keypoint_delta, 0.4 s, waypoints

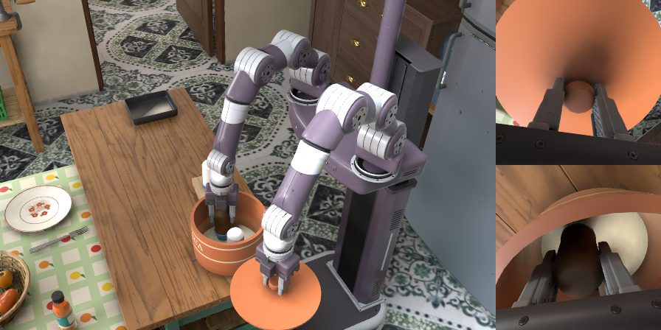R -61 1191 1114, 0 100 -1, 100 0 -3, 49. L 82 1074 786, 1 100 1, 75 0 -66, 35. Base. Camera 1290, 1 66 75, 100 -1 0

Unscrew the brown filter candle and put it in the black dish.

R499501500537500454468499554 L500497501473501522526501476 B500500500
